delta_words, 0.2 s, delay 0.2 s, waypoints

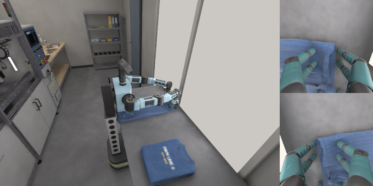R 389 973 1138, -7 100 -2, -96 -7 -27, 52, tips 18 -34 131, 19 34 131, -19 34 131, -19 -34 131. L 334 972 1292, -7 100 -2, 96 7 27, 52, tips 18 34 132, 19 -34 131, -19 -34 131, -19 34 131. Base. Camera 1810, 0 56 83, 100 -1 0

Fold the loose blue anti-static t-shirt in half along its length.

R left 2 down 1 near 1 close 10t500505500i500495500m500495500r500505500 L left 1 down 1 near 1 close 10t500495500i500505500m500505500r500495500 B501500500
